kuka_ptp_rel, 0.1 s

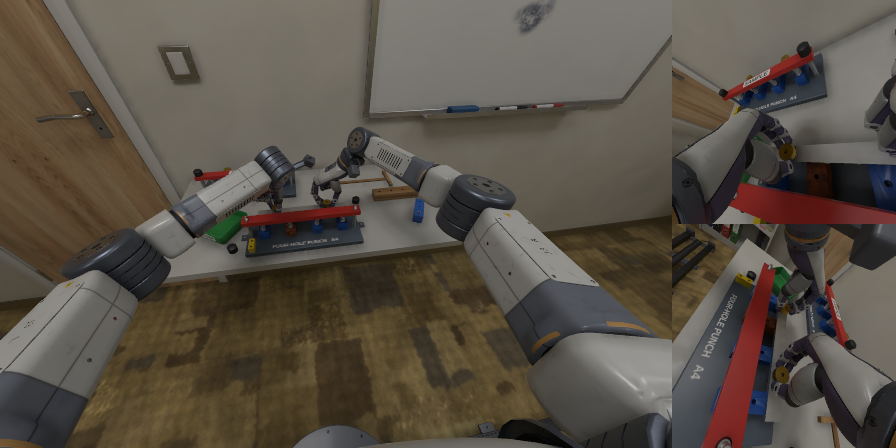R joints 82 16 -80 41 108 -66 -54, 715 -78 56, 0 0 -100, 30 95 0, 19, tips 17 30 124, 24 63 125, 6 64 124, -10 42 56, -22 42 51. L joints 75 13 -72 66 35 -87 76, 716 83 56, 1 0 -100, -89 -45 -1, 20, tips 13 -28 124, 24 -64 125, 6 -62 125, -10 -41 57, -22 -41 51. Torso joints 556. Base. Head -9 44. Camera 131 -13 516, 72 -12 -69, -16 -99 0

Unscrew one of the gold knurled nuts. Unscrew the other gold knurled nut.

R: PTP_REL {A1 0.19, A2 -0.42, A3 0.04, A4 -0.77, A5 0.05, A6 -0.61, A7 -0.73}
R: GRIP(23.3)
R: SET_thumb({thumb_x -0.8, thumb_y -2.3, thumb_z 0.1})
R: SET_index({index_x 0.3, index_y 2.1, index_z 0.0})
R: SET_middle({middle_x 0.0, middle_y 2.1, middle_z 0.1})
L: GRIP(23.2)
L: SET_thumb({thumb_x -0.4, thumb_y 1.3, thumb_z 0.1})
L: SET_index({index_x 0.0, index_y -2.1, index_z 0.1})
L: SET_middle({middle_x 0.8, middle_y -2.2, middle_z 0.0})
